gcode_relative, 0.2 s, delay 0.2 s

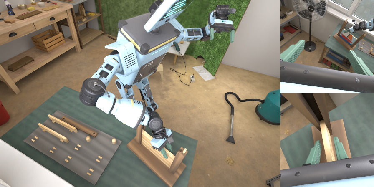R 568 -375 159, 54 2 -84, 4 -100 0, 32. L 420 243 526, 54 -69 -48, -77 -64 5, 110. Base. Camera 688 -727 930, -49 51 -71, 70 71 3

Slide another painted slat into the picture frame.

T1 G91 G1 X0.9 Y-15.3 Z33.3
